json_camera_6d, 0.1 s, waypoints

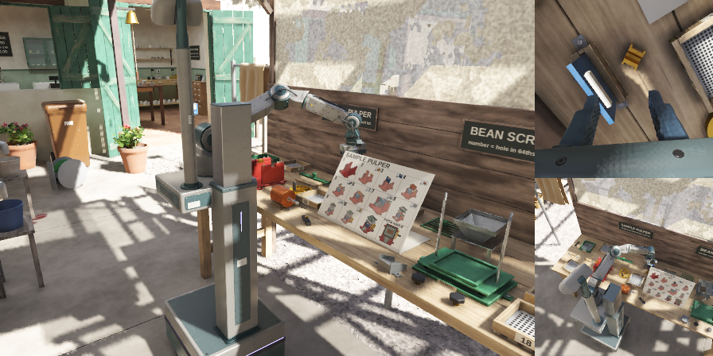R 400 -44 1742, 7 94 33, -98 12 -13, 50. Base. Camera 652, 0 -95 -31
{"arm": {"position": [0.400, -0.044, 1.742], "rotation": [0.164, 0.312, -0.936, -0.984, 0.119, -0.133], "gripper": 0.050}, "base": [0.000, 0.000, 0.000]}

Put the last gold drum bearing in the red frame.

{"arm": {"position": [0.395, 0.010, 1.745], "rotation": [-0.267, 0.328, -0.906, -0.963, -0.070, 0.259], "gripper": 0.050}, "base": [0.000, 0.000, -0.001]}
